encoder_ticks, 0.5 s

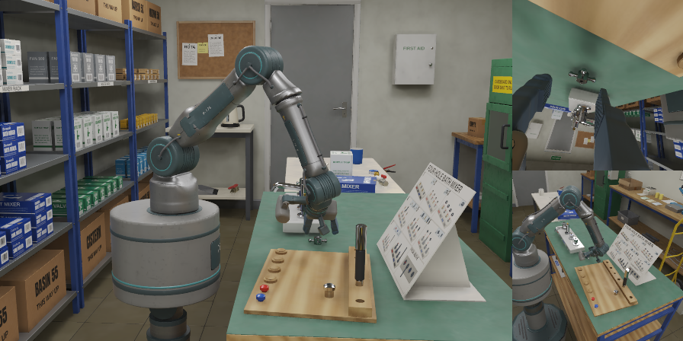R joints 26 43 112 43 65 -153, 454 -38 63, -11 74 -67, -99 -10 6, 70. Torso joints 175. Base. Camera 395 -1672 528, -6 98 -17, 100 6 0
2344,2535,3322,2532,2788,308,70,175,0,0,2048

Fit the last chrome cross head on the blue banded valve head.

2300,2560,3343,2569,2745,284,70,175,0,0,2048
